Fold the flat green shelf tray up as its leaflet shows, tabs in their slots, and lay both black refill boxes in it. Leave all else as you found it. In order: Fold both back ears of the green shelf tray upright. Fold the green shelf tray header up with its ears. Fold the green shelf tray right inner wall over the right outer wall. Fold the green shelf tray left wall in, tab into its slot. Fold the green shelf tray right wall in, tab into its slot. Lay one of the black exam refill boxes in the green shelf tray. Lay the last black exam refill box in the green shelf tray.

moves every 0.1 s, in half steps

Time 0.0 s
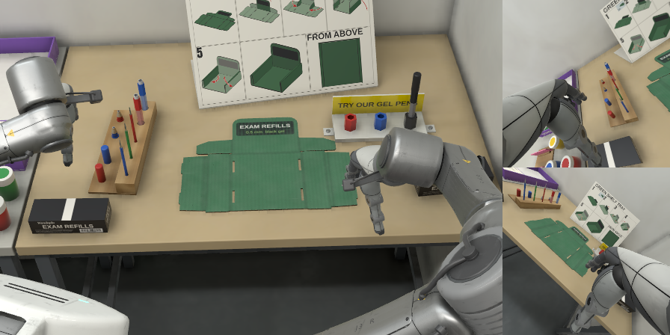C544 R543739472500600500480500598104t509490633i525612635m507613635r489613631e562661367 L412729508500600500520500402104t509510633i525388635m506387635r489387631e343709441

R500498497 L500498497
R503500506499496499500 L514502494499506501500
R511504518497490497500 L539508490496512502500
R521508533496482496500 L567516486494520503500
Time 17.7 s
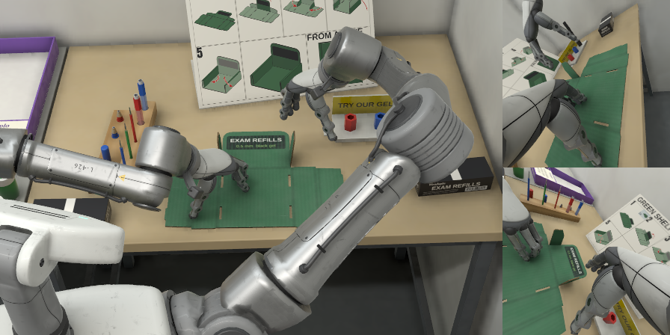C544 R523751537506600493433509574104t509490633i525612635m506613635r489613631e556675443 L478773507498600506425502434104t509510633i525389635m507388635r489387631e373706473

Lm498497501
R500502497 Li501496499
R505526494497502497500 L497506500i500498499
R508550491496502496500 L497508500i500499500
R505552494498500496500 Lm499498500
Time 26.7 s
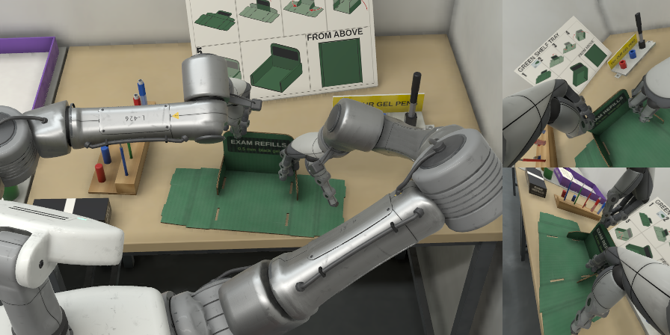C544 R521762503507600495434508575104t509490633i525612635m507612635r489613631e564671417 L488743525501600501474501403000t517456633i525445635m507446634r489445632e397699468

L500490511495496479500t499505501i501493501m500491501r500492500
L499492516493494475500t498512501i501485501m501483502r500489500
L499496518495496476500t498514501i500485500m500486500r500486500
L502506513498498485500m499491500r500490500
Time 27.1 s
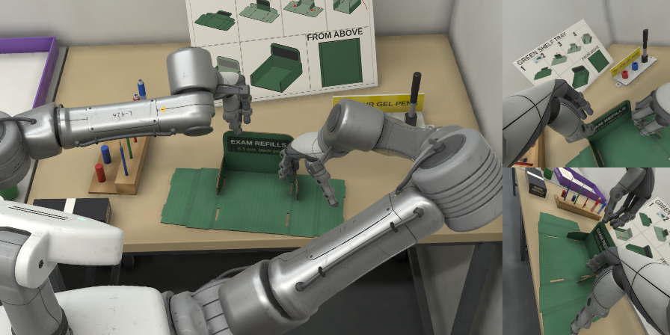C544 R521762503507600495434508575104t509490633i525612635m507612635r489613631e564671417 L489741529518598497478501403021t515468635i525431636m507431636r489432631e392703470

L502518504
L500532500
L499540501m500499500
L499542501
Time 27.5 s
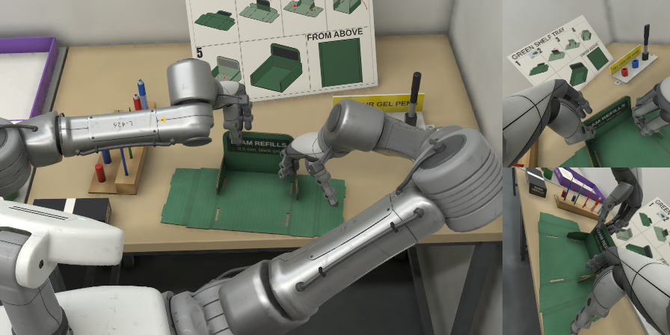C544 R521762503507600495434508575104t509490633i525612635m507612635r489613631e564671417 L489749529519598497478502402026t515471635i525428635m506429636r489428631e391707471

L500538500
L499522499
hold
hold
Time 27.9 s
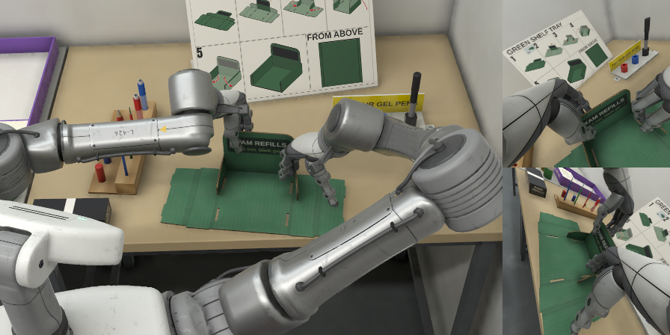C544 R521762503507600495434508575104t509490633i525612635m507612635r489613631e564671417 L489753529519598498478502402026t515471635i525428635m506428636r489428631e391711472

L500498500
Lt501497500i500502500m500502500r500502500
Lt501493500i500505500m500505500r500505500
Li500505500m500505500r500505500
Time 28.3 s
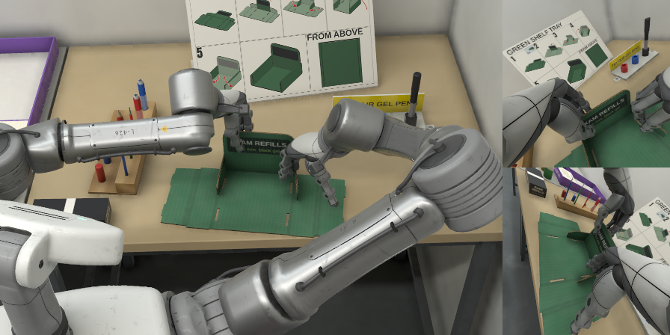C544 R521762503507600495434508575104t509490633i525612635m507612635r489613631e564671417 L489753529519598498478502402019t516467635i525432636m506431636r489431631e391711472

Lt501494500i500506500m500506500r500505500
Rr500498502 Lt501495500i500506500m500506500r500505500
Lt501495500i500506500m500506500r500505500
Lt501495500i500506500m500506500r500505500
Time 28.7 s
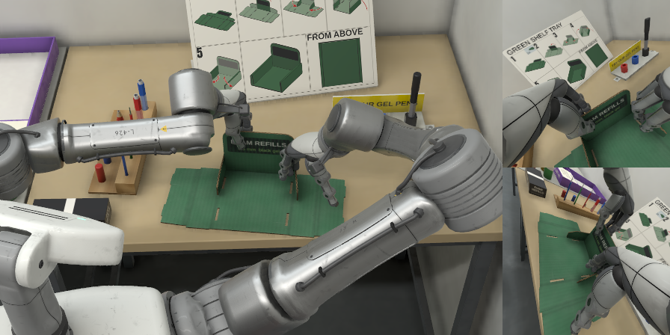C544 R521761503507600496434508575104t509490633i525612635m507612635r489613632e564671417 L489752529519598498478502402006t517460635i525439636m506439636r489437632e391711472

Lt501495500i500506500m500506500r500505500
Rr499498501 Lt501495500m500506500r500505500
Lt501493498i499505498m500502499r500507500
Rr499498500 Lt502479491i497513494m500505496
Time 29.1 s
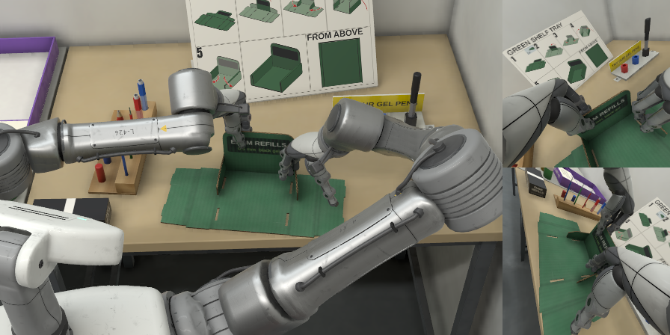C544 R521761503507600496434508575104t509490633i525612635m507612635r489613632e564671417 L489752529519598498478502402000t517457635i525441636m506442636r489444632e391711472

Lt504466481i496520489m499509493
Lt505462478i495523488m499511493r500507497
Lt505463479i497523489m499511494r500508496
Lt504464480m500511495
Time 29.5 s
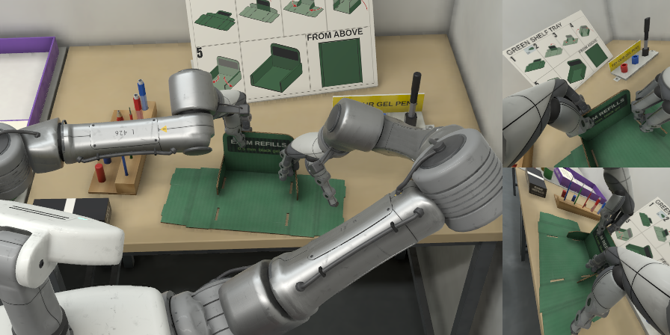C544 R521762503507600495434508575104t509490633i525612635m507612635r489613631e564671417 L490753529519598498478502402000t518456634i524442635m506443635r489445632e391711472

Lt504464480i496522489
Lt504463480m500510495
Lt504463480
Rr500498502 Lt504463480
Lt504463480
L499500499t504463480
L499506499t504463480
L499512499t504463480
R503510497 L499514499t504463480
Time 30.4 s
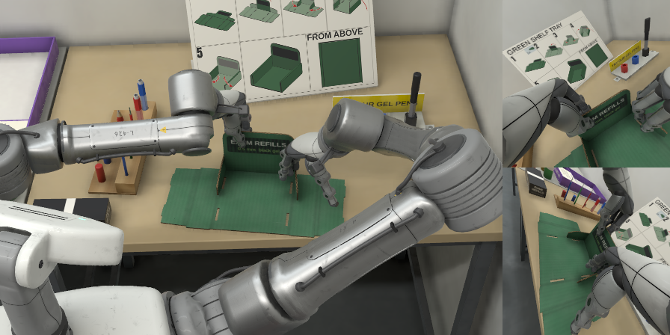C544 R521762503507600495434508575104t509490633i525612635m507612635r488614632e564671417 L489753529519598498478502402000t518456634i525442635m506443635r489445632e390711472

R503502497 L499516499t504463479
R503478497 Lt503463479e506500500
R504454498491502497500r500496501 L499516499t505463479m500510495r500506497
R521444498493512502500r500500499 Lt505463479
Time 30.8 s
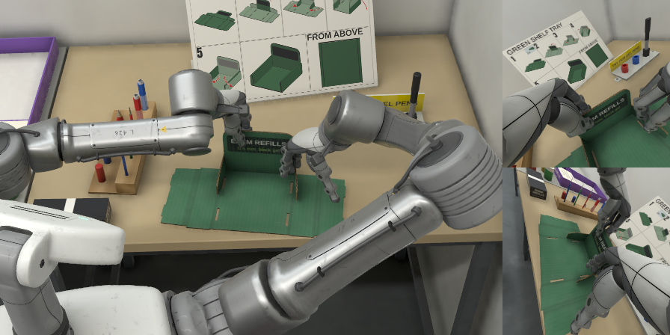C544 R522757503508599492435512575104t509490633i525612635m507612635r488612633e562668416 L489753530519598498478502402000t518456634i525442635m506443634r488445631e390710472

R539454493493524505500 Lt505463480
R553478492493532507500r500502499 Lt505463480
R559500492493536510500 Lt505463480
R559512492493538510500 Lt505463479
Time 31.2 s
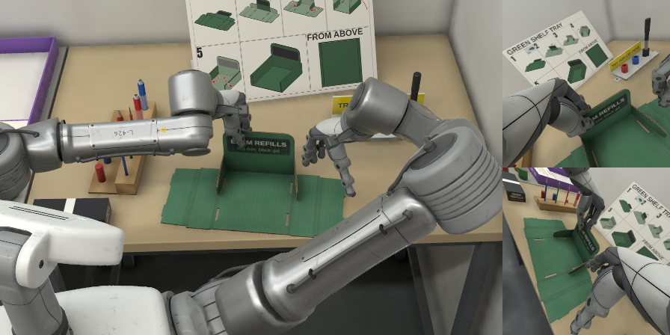C544 R532752501500599486452512587104t509490633i525612635m507612635r488613631e559664410 L489753530519598498478502402000t518455634i525442635m507443635r488445631e390710472

R561510491495538509500 Lt505463479
R561510491496538510500 Lt505463479
R559514489497536509500 Lt505463479
R555530491497534509500 Lt505463479
